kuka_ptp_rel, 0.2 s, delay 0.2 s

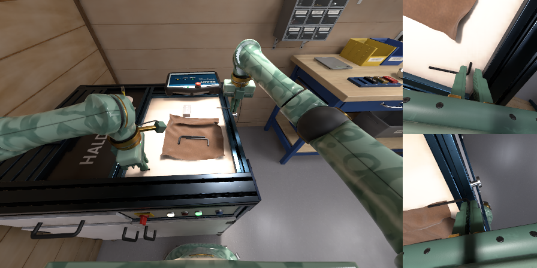R joints 83 11 -53 56 107 -135 89, 626 -138 964, 0 1 -100, -7 -100 -1, 4. L joints 82 50 -77 131 123 -120 44, 373 184 941, 0 0 -100, -97 -23 0, 14. Torso joints 295. Base. Head 0 49. Camera 161 1 1327, 66 0 -75, 0 -100 0

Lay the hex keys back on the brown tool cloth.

R: PTP_REL {A1 0.00, A2 -0.02, A3 0.01, A4 -0.07, A5 -0.04, A6 0.03, A7 -0.07}
R: GRIP(6.4)
L: PTP_REL {A1 -0.87, A2 0.22, A3 -0.01, A4 0.06, A5 -1.03, A6 0.33, A7 -0.45}
